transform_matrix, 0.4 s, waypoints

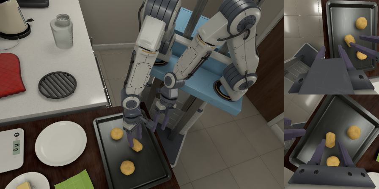R 647 -84 51, 8 32 -95, 97 -25 0, 42. L 552 -20 74, 35 13 -93, 72 -67 17, 43. Camera 1000 -50 787, -63 -12 -77, -42 89 20
right matrix: 0.235 0.968 0.084 0.647 0.916 -0.250 0.315 -0.084 0.326 0.003 -0.945 0.051; gripper: 0.042
left matrix: 0.602 0.717 0.351 0.552 0.726 -0.675 0.134 -0.020 0.333 0.174 -0.927 0.074; gripper: 0.043

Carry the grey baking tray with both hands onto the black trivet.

right matrix: 0.645 0.727 0.235 0.736 0.682 -0.687 0.250 -0.191 0.344 -0.001 -0.939 0.074; gripper: 0.043
left matrix: 0.601 0.717 0.353 0.552 0.726 -0.675 0.134 -0.020 0.334 0.176 -0.926 0.074
